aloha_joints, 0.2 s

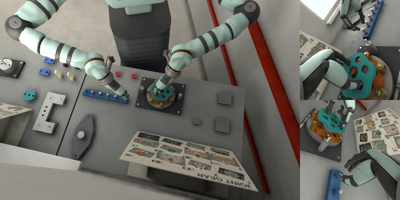R joints 77 65 -85 115 68 -47 55, 480 -132 70, 0 0 -100, 76 65 0, 18, tips 13 24 104, 20 55 105, 5 55 105. L joints 77 51 -80 108 74 -52 48, 481 46 72, 0 0 -100, -64 77 0, 27, tips 13 -12 105, 14 -66 105, 5 -37 53. Torso joints 270. Base. Camera 851 -31 924, -36 2 -93, 13 99 -3
[1.346, 0.887, -1.393, 1.883, 1.288, -0.914, 0.832, 0.33, 0.013, -0.012, 0.105, 0.014, -0.066, 0.105, 0.005, -0.037, 0.053, 1.353, 1.126, -1.491, 1.999, 1.195, -0.813, 0.953, 0.23, 0.013, 0.024, 0.104, 0.020, 0.055, 0.105, 0.005, 0.055, 0.105, 0.270, 0.000, 0.000, 0.000]

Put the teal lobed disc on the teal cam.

[1.335, 0.883, -1.396, 1.885, 1.253, -0.918, 0.844, 0.15, 0.014, -0.030, 0.102, 0.015, -0.050, 0.102, 0.005, -0.037, 0.054, 1.352, 1.126, -1.491, 1.999, 1.195, -0.813, 0.953, 0.23, 0.013, 0.023, 0.105, 0.020, 0.055, 0.105, 0.005, 0.055, 0.106, 0.270, 0.000, 0.000, 0.000]
